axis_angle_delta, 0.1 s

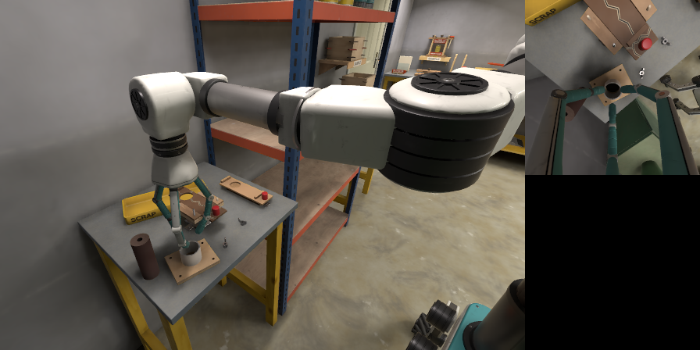R 587 -599 83, 0 -1 -100, -45 89 -1, 35, tips 0 -23 199, 21 12 200, -22 12 199. Base. Camera 725 -187 476, -56 -65 -51, -76 65 0

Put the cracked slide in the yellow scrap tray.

position: -3.7 -1.6 3.4; rotation: -0.98 -0.07 -0.17 7.1; gripper: 2.3; thumb: 0.0 0.3 -0.1; index: -0.5 -0.3 -0.2; middle: 0.5 -0.2 -0.2
base: 0.0 0.0 0.0
